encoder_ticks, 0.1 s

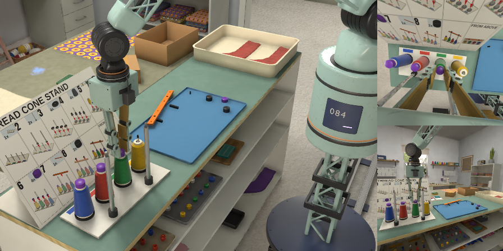R joints 36 52 86 0 41 -124, 747 -522 147, 0 0 -100, -100 4 0, 27. Torso joints 277. Base. Camera 1592 202 931, -73 -42 -54, -50 87 1
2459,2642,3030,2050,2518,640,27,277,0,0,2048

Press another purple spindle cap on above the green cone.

2457,2643,3028,2045,2521,646,19,277,0,0,2048
